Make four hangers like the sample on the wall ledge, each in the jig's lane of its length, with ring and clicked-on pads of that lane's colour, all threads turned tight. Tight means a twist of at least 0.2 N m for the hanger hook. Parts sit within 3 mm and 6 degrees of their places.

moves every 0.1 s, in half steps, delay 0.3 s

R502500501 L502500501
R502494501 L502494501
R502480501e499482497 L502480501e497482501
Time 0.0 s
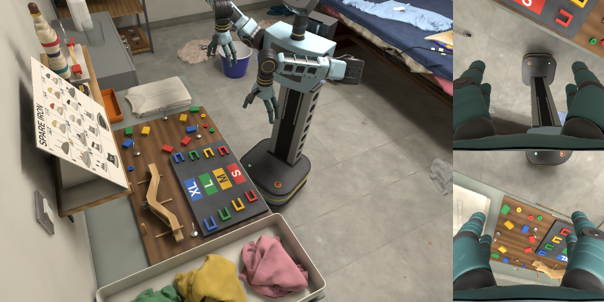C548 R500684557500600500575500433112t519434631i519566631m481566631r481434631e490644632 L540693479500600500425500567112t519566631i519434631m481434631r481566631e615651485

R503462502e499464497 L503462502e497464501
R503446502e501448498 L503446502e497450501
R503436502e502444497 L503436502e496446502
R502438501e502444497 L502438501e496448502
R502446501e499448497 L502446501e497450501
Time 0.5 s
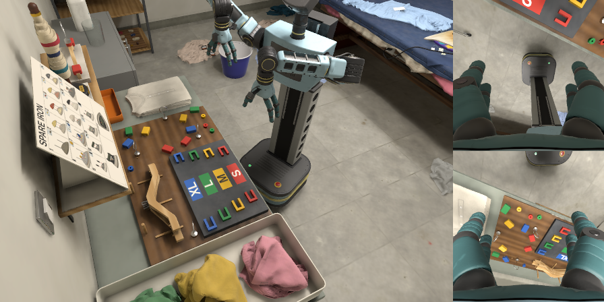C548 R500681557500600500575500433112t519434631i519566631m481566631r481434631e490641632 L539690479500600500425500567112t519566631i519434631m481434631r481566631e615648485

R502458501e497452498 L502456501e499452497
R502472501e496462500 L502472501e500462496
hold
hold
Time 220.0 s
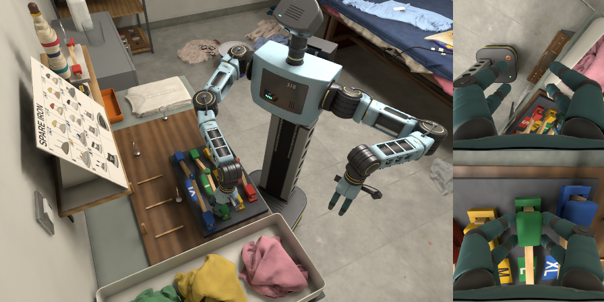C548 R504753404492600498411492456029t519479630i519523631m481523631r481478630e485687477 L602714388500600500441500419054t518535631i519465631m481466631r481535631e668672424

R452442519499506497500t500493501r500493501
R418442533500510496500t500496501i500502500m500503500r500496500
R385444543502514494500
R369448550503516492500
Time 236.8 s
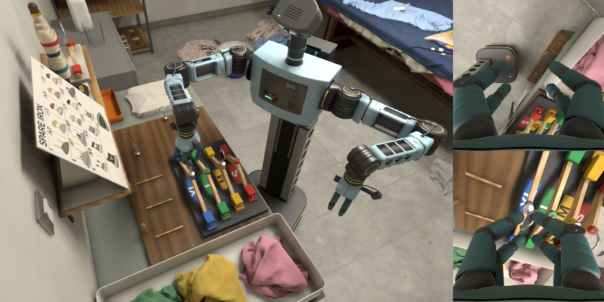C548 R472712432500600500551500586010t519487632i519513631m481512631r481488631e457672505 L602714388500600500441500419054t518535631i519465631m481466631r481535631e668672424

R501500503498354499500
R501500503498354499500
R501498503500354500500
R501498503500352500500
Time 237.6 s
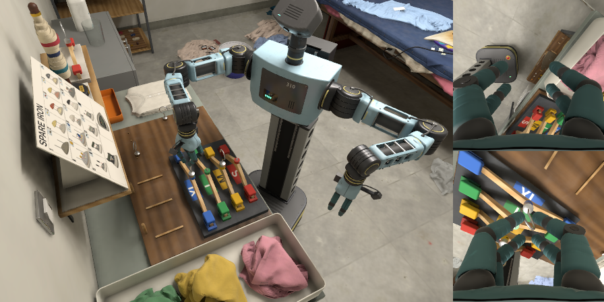C548 R473712432500600500405500531009t519488632i519513631m481512631r481488631e457671506 L602714388500600500441500419054t518535631i519465631m481466631r481535631e668671424

R500504504500352500500
R500508504500352500500
R501516503500352500500
R501524503501370498500
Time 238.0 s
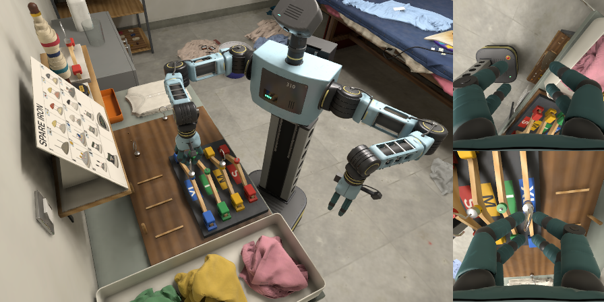C548 R472712432500600500416500446009t519488632i519513631m481512631r481488631e457671506 L602714388500600500441500419054t518535631i519465631m481466631r481535631e668671424

R501522503501452498500
R499516502500548500500
R499506502500616500500
R501502503499642502500
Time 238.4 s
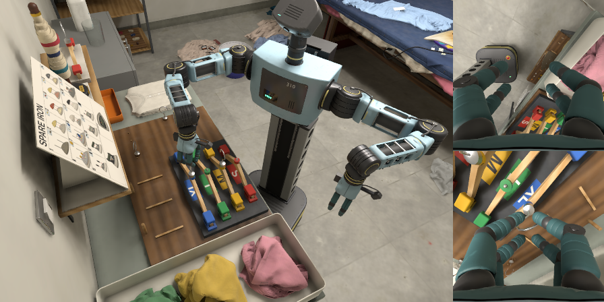C548 R472715432500600500472500404009t519488632i519513631m481512631r481488631e457672506 L602714388500600500441500419054t518535631i519465631m481466631r481535631e668671424

R500500504500646500500
R500500504499648502500
R500500504498648499500e500496500 Le498502499
R500500504500648500500
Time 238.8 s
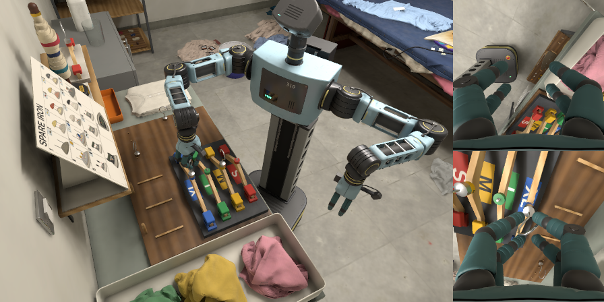C548 R472717432500600500420500439009t519488632i519513631m481512631r481488631e457674506 L602714388500600500441500419054t518535631i519465631m481466631r481535631e668671424

R500500504500648500500
R498500503500648500500
R501500503499648502500
R501500503499648502500
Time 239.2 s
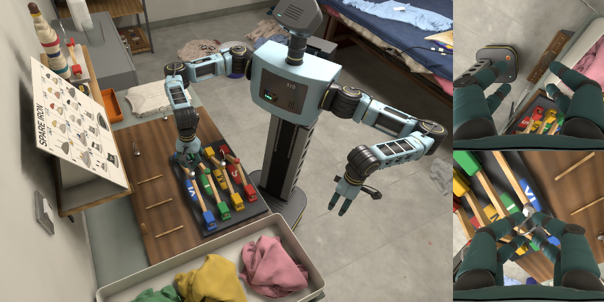C548 R472717432500600500403500524008t519488632i519512631m481512631r481488631e456673506 L602714388500600500441500419054t518535631i519465631m481466631r481535631e668671424

R501500503500648500500
R500500504500648500500r500499501
R500500504500648500500
R500498504500630500500
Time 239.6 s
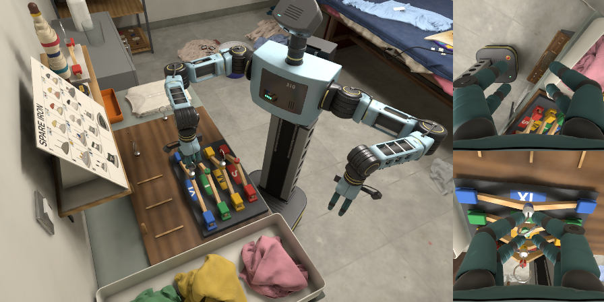C548 R472717432500600500458500591008t519488632i519512631m481512631r481488631e456674506 L602714388500600500441500419054t518535631i519465631m481466631r481535631e668671424

R501494503500548500500i500501501
R499486502500454500500
R499480502500386500500
R501478503500360500500r500500499
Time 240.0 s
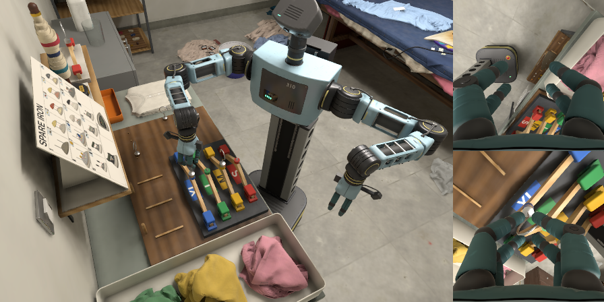C548 R472717432500600500539500592008t519488632i519512631m481512631r481487632e456675506 L602714388500600500441500419054t518535631i519465631m481466631r481535631e668671424

R501480503500352500500r500501499
R501484503500352500500i500499499
R498490503500352500500
R500496504500352500500
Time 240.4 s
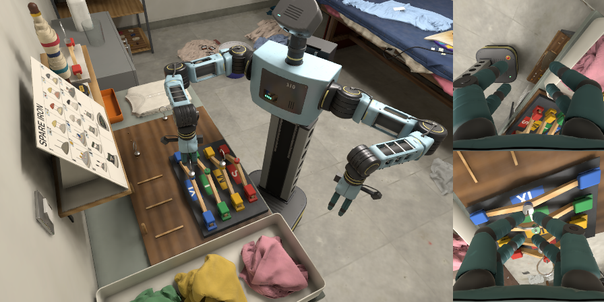C548 R472714432500600500477500597009t519488632i519513632m481512631r481487631e457673506 L602714388500600500441500419054t518535631i519465631m481466631r481535631e668671424

R500498504500352500500
R501498503498352499500
R499498502500354500500
R499500502500354500500
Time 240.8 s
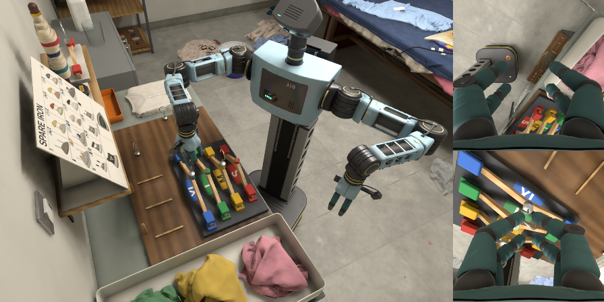C548 R472712432500600500410499543008t519488632i519512631m481512631r481487631e457672505 L602714388500600500441500419054t518535631i519465631m481466631r481535631e668671424

R501504503500352500500
R501508503501352498500
R500518504501352498500
R500524504500362500500
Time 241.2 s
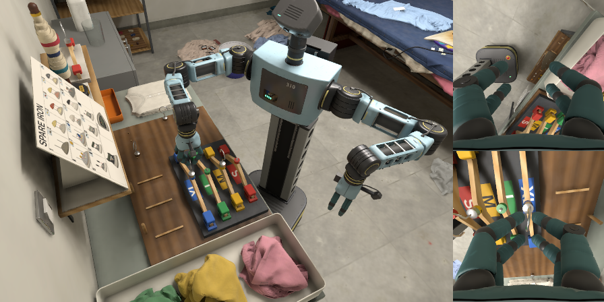C548 R472712432499600500410499457008t519488632i519512631m481512631r481487631e457672506 L602714388500600500441500419054t518535631i519465631m481466631r481535631e668671424

R500520504500402500500
hold
R499502502500484500500
hold
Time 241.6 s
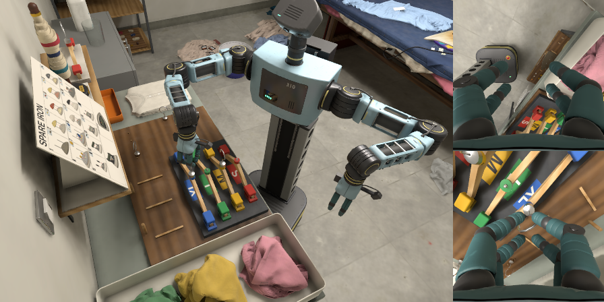C548 R472715432500600500474500403008t519488632i519512631m481512631r481487631e457673506 L602714388500600500441500419054t518535631i519465631m481466631r481535631e668671424

hold
R501502503500550500500t500506499i500496500m500495500r500505500
R501504503500600500500
R501504503500636500500t500506500i500496500m500495500
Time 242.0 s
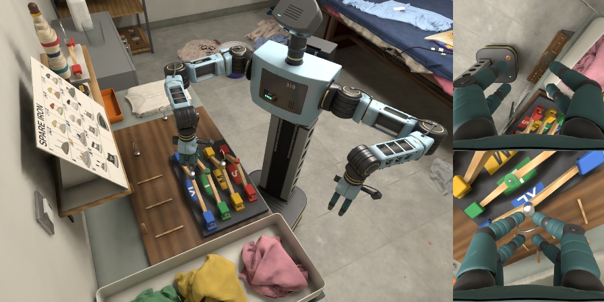C548 R472716432500600500488500401008t519488632i519512631m481512631r481487631e457674506 L602714388500600500441500419054t518535631i519465631m481466631r481535631e668671424

R501502503500644500500t500504500i500496500m500495500r500505500
R500500504499646502500i500496500m500496500r500504500
R500500504499648502500i500499499m500498499r500501499e499496502
R500500504499648502500t500504498i500495497m500494497r500505497
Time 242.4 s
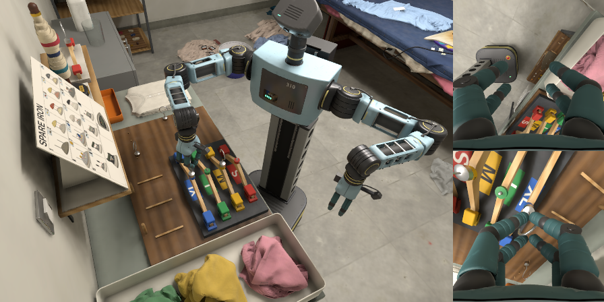C548 R472717432500600500436500423000t519494631i519509631m481508631r481492631e457674506 L602714388500600500441500419054t518535631i519465631m481466631r481535631e668671424

R500500504498648499500t500505498i500495497r500506497
R498500503498648499500i500495498r500506498
R498500503498648499500m500495498
R501500503500648500500
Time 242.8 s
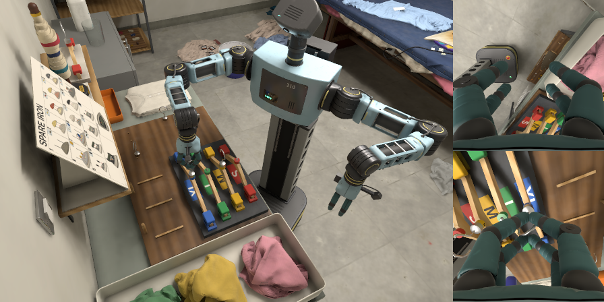C548 R472717432500600500400500502000t519495631i519508630m481506631r481493631e457674506 L602714388500600500441500419054t518535631i519465631m481466631r481535631e668672424

R501500503500648500500r500505498
R501500503500648500500
R500500504500648500500t500503499m500495498
R500500504500648500500
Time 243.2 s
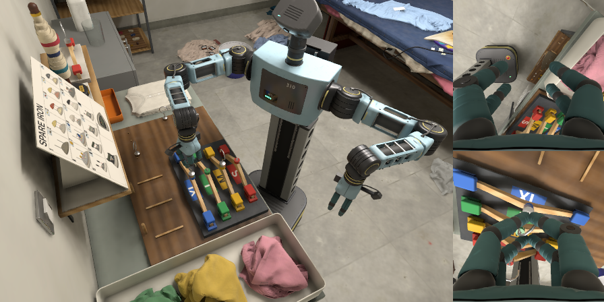C548 R472717432500600500439500579000t519495631i519508630m481506631r481493631e456674506 L602714388500600500441500419054t518535631i519465631m481466631r481535631e668672424

R501498503500632500500r500504498
R501494503500548500500
R501486503500454500500t500503498i500496498m500496498
R499480502500384500500
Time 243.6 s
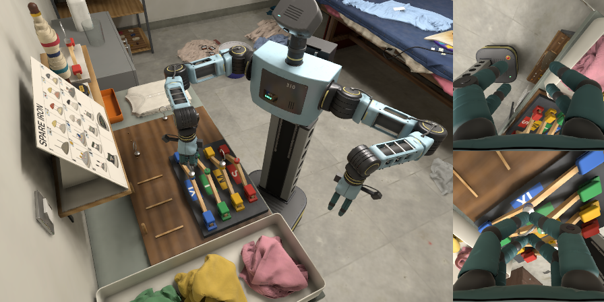C548 R472717432500600500533500594000t519495631i519508630m481506631r481493631e457675506 L602714388500600500441500419054t518535631i519465631m481466631r481535631e668672424

R501478503500360500500
R501480503500354500500t500502499
R500484504500352500500
R498490503500352500500i500496499
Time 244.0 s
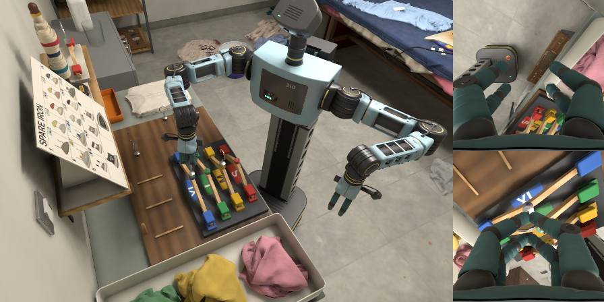C548 R472715432500600500499500600000t519495631i519508630m481506631r481493631e457675506 L602714388500600500441500419054t518535631i519465631m481466631r481535631e668672424

R498496503500352500500
R501498503500352500500
R501500503500352500500
R501498503500352500500r500503498
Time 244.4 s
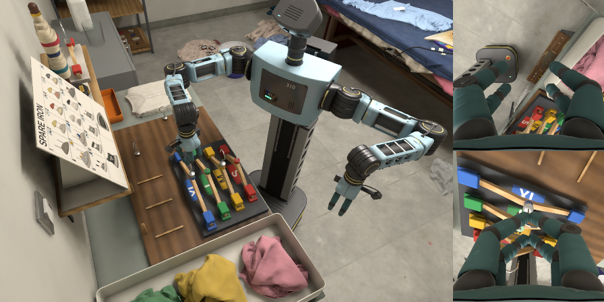C548 R472712432500600500422500562000t519495631i519508630m481506631r481493631e457673505 L602714388500600500441500419054t518535631i519465631m481466631r481535631e668672424

R501500503498354499500t500502499
R498502503498354499500i500497498
R498508503500354500500
R500516504500352500500
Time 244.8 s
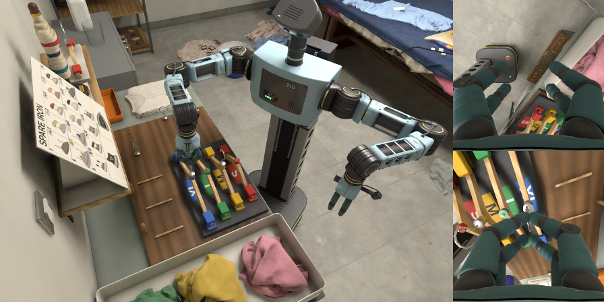C548 R472712432500600500406500467000t519495631i519508631m481506631r481493630e457673505 L602714388500600500441500419054t518535631i519465631m481466631r481535631e668672424

R501524503500368500500
R501522503500452500500m500497498
R501516503500546500500
R501508503500616500500
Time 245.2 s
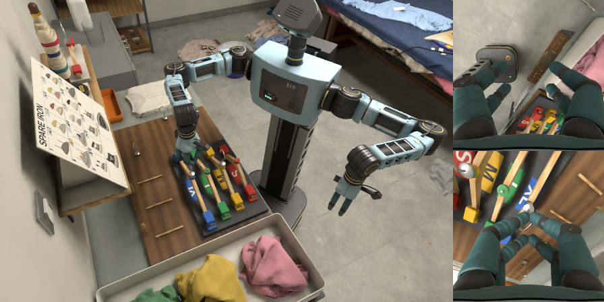C548 R472714432500600500456500410000t519495631i519508630m481506631r481493630e457673506 L602714388500600500441500419054t518535631i519465631m481466631r481535631e668672424

R501504503500640500500
R501502503500646500500
R499502502500648500500r500503499e500494500
R498500503500648500500
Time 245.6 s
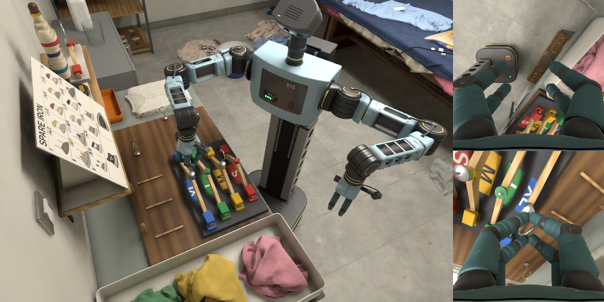C548 R472717432500600500427500431000t519495631i519508630m481506630r481493630e457675506 L602714388500600500441500419054t518535631i519465631m481466631r481535631e668672424

R498500503500648500500
R500500504499648502500
R500500504499648502500t500502499
R500500504499648502500
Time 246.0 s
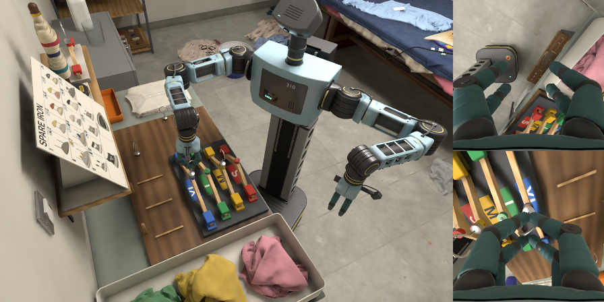C548 R472717432500600501400500502000t519495631i519508630m481506630r481493630e457674506 L602714388500600500441500419054t518535631i519465631m481466631r481535631e668672424

R500500504498648499500
R501500503498648499500t500502499
R501500503500648500500
R501500503500648500500i500498499
